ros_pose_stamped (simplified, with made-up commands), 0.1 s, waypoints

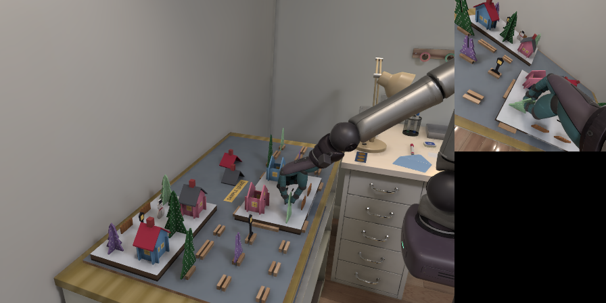R 472 137 96, 6 6 -100, 100 -3 6, 0, tips 15 39 124, 24 52 125, 6 53 125, -10 42 56, -22 42 51. Base. Camera 282 1044 631, 36 -85 -39, -92 -39 0
pose: {position: {x: 0.4722, y: 0.1367, z: 0.0958}, orientation: {x: 0.715, y: 0.698, z: 0.042, w: 0.003}}
gripper: {position: 0.0000}
thumb: {thumb_x: 0.0146, thumb_y: 0.0389, thumb_z: 0.1237}
index: {index_x: 0.0236, index_y: 0.0521, index_z: 0.1254}
middle: {middle_x: 0.0059, middle_y: 0.0530, middle_z: 0.1247}
ring: {ring_x: -0.0103, ring_y: 0.0420, ring_z: 0.0560}
little: {little_x: -0.0219, little_y: 0.0418, little_z: 0.0507}
base: {forward: 0.0000, left: 0.0000, turn_left: 0.000}

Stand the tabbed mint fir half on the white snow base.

pose: {position: {x: 0.4718, y: 0.1364, z: 0.0885}, orientation: {x: 0.715, y: 0.698, z: 0.041, w: 0.002}}
thumb: {thumb_x: 0.0158, thumb_y: 0.0538, thumb_z: 0.1178}
index: {index_x: 0.0215, index_y: 0.0439, index_z: 0.1222}
middle: {middle_x: 0.0060, middle_y: 0.0474, middle_z: 0.1219}
ring: {ring_x: -0.0103, ring_y: 0.0428, ring_z: 0.0561}
little: {little_x: -0.0214, little_y: 0.0418, little_z: 0.0505}
base: {forward: 0.0002, left: 0.0000, turn_left: 0.000}
